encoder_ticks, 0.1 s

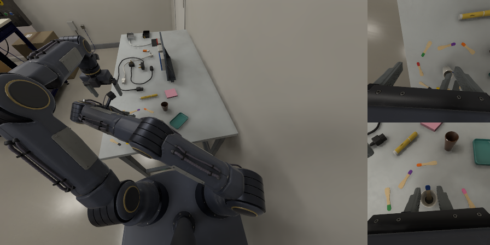R joints -66 82 -13 36 -34 88 100, 457 253 90, 50 -39 -78, -58 -82 4, 33. L joints 4 30 -4 65 -18 83 -5, 537 345 176, 0 0 -100, 0 -100 0, 110. Torso joints 417. Camera 43 -3 618, 55 -4 -84, -8 -100 0
1294,2979,1895,2462,1656,3048,3181,33,2094,2385,2003,2791,1842,2990,1985,110,417

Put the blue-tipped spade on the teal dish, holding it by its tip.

1301,2978,1891,2490,1652,3018,3190,33,2094,2385,2003,2792,1842,2990,1985,110,417
